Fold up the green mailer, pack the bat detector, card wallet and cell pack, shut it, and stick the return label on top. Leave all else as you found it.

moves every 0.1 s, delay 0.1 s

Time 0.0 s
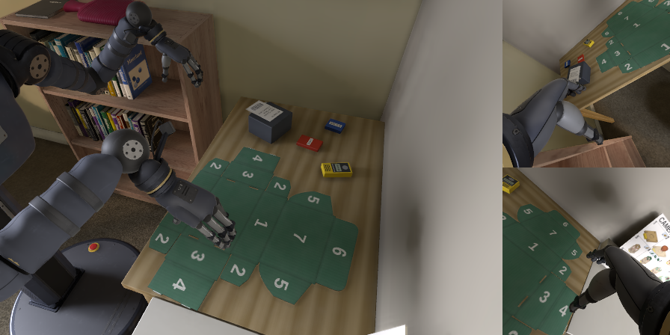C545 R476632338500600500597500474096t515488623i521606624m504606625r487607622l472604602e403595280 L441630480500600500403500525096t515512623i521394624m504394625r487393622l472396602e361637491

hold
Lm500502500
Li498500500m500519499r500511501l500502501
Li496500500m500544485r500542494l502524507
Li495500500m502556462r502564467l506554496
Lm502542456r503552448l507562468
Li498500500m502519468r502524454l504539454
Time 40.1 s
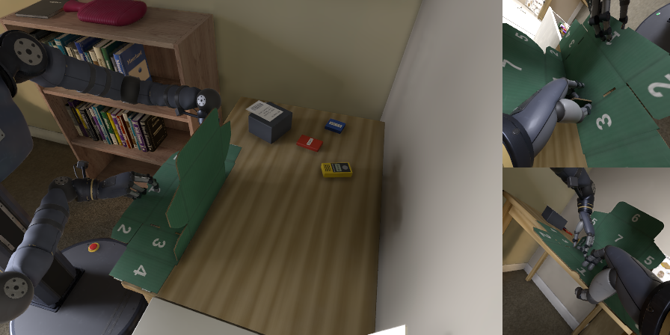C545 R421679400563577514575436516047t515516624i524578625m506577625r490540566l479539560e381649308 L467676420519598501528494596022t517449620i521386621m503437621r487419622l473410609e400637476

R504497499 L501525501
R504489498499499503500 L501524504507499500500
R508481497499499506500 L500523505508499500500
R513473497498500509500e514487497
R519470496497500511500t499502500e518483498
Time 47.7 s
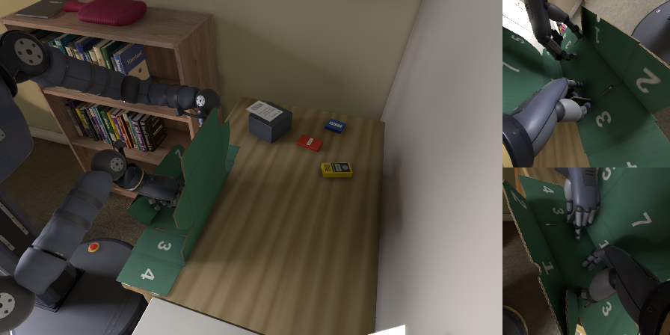C545 R442670381495600498595505532045t516517624i524578625m506577625r490540566l479539560e393635299 L467676420520598503527491596022t517446619i518383619m503434621r487419622l473410609e400637476

R511478473504504501500t500499500
R506471471507506500500t499500500
R503480481505504500500
R502494494
hold
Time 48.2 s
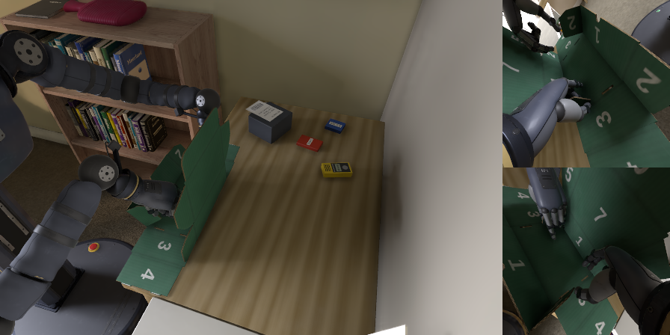C545 R446659368496600506597503525046t516516624i524578625m506577625r490540566l479539560e391632289 L467676420520598503527491596022t517446620i518383619m503434621r487419622l473410609e400637476

hold
hold
hold
hold
R494493490504503498500t499491500i500509500m500509500e491500484
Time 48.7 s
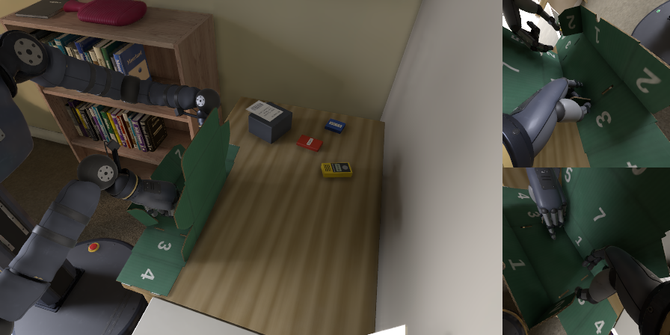C545 R446659368495600506597503525046t516516624i524578625m506577625r490540566l479539560e391632288 L467676420520598503527491596022t517446619i518383619m503434621r487419622l473410609e400637476

R485485479508505495500t499483500i500517500m500517500
R486489473508505496500t500478500i500522500m500522500
R492499472505504499500t500485500
R497507464504504502500t500491500
R498511456505505504500t500497500
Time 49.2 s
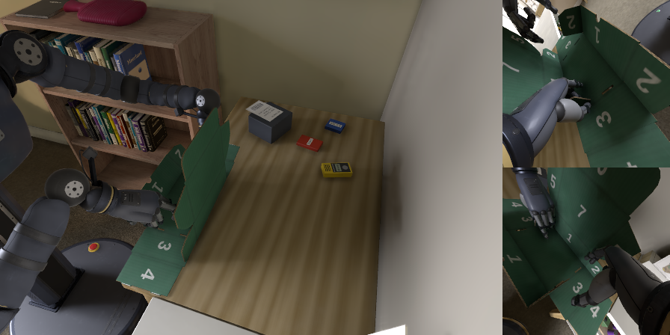C545 R440654359502599516598495519084t515498624i524598626m506596625r490540566l479539560e382633276 L467676420520598503527491596022t517446620i518383619m503434621r487419622l473410609e400637476

R499513454505505504500
R501512460504504504500
R507513472503503503500e482494482
R514516483502503502500
R526523488502503502500
